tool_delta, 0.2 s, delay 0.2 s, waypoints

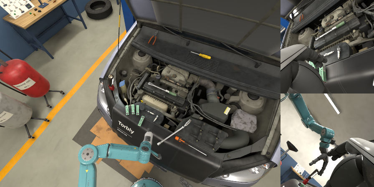R 203 989 -100, -65 49 59, -40 -87 28, 96, tips 15 -12 123, 21 106 124, 4 106 125. L 4 964 156, 4 100 2, -12 3 -99, 96, tips 15 12 123, 21 -106 124, 4 -106 125. Base. Camera 2006, -6 88 48, 100 7 0

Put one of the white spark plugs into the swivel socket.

R500500500501500500500 L491495496501498499500
